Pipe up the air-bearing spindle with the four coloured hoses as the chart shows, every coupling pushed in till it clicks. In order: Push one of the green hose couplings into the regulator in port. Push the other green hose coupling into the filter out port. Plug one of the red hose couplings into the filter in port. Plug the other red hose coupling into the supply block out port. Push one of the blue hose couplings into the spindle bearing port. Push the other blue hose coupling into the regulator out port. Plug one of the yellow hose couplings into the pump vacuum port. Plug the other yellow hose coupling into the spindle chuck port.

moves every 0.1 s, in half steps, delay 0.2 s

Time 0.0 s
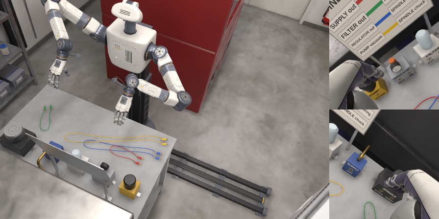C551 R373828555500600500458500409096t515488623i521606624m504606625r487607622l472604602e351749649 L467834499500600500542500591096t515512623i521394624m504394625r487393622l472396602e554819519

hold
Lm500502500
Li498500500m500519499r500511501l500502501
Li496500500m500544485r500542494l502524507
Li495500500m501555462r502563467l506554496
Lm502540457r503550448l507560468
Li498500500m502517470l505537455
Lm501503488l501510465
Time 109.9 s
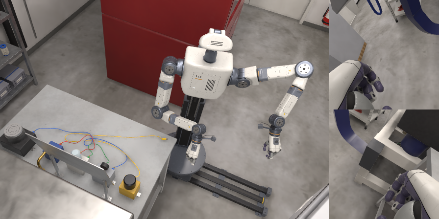C551 R585905469515599493461500408013t517527606i517567608m507543574r490540566l478540559e528881547 L685865464491600499487500599014t518473607i517432608m507456575r490460566l478461560e720760538

B477432537
B475431537
B472430538
B470431538
B469431538
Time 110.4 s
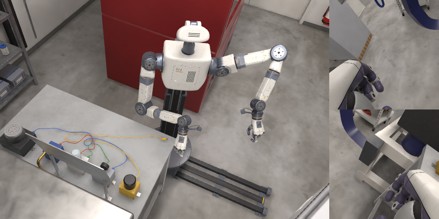C551 R566905484516599495473500404013t517527606i517567608m507543574r490540566l478540559e500881554 L666865493491600497474500597014t518473607i517432608m507456575r490460566l478461560e692760569

R500500500 B468434537
B467439536
B467442535
B468446532
B469451529
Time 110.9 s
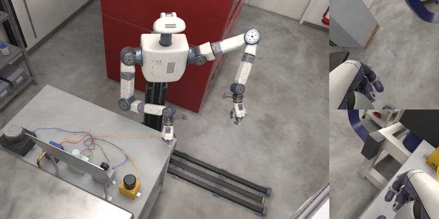C551 R546905502517599497486500401013t517527606i517567608m507543574r490540566l478540559e471881562 L644865524492600496461500592014t518473607i517432608m507456575r490460566l478461560e660760603

B470456527
B473462524
B477468521
B480473517
B484479514
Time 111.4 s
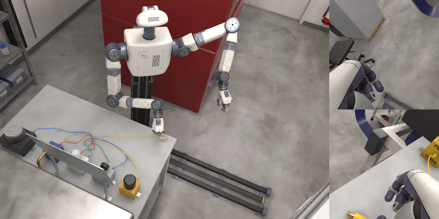C551 R531905516517599499496500400013t517527606i517567608m507543574r490540566l478540559e450881568 L627864548492600495452500588014t518473607i517432608m507456575r490460566l478461560e633760629

B489485510
B494492506
hold
hold
hold
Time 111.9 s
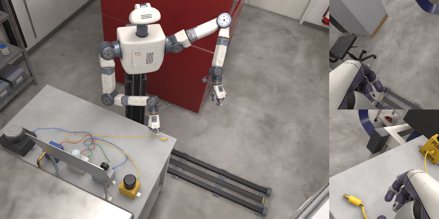C551 R526905522517599500500500400013t517527606i517567608m507543574r490540566l478540559e441881571 L620864557493600495449500586014t518473607i517432608m507456575r490460566l478461560e621760640

hold
hold
R517508493
R538522484
R553548476501498498500
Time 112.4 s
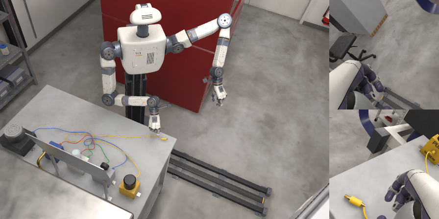C551 R527905522517599500500500400013t517527606i517567608m507543574r490540566l478540559e442881571 L621865557492600495449500586014t518473607i517432608m507456575r490460566l478461560e622760640

R550568478
R537574485
R520566492
R505548498
R503532499
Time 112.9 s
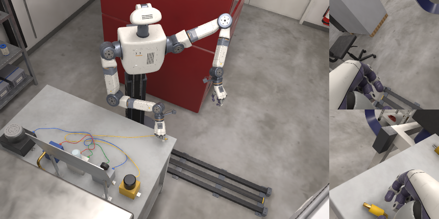C551 R537918517517598500501500400013t517527606i517567608m507543574r490540566l478540559e449880570 L621865557492600495449500586014t518473607i517432608m507456575r490460566l478461560e621760640

hold
R502506501
hold
hold
hold
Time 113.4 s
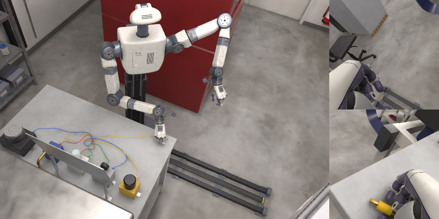C551 R538924517518598500501500400013t517527606i517567608m507543574r490540566l478540559e450880571 L621865557492600495449500586014t518473607i517432608m507456575r490460566l478461560e621760640

Rt500505500i500495500
hold
Ri500495500
Ri500495500
Rt500501500i501495500
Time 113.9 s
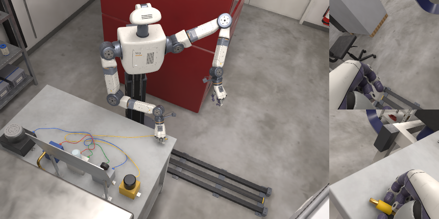C551 R537924517518598500501500400007t517531606i518563608m507543574r490540566l478540559e450880571 L621865557492600495449500586014t518473607i517432608m507456575r490460566l478461560e621760640

Rt500502500i501495500
Rt500503500i500499500
Rt501504498i501496498
Rt502514492i503486491m500500498r500500498l501500498
Rt503522486i505478484m500500497r500500497
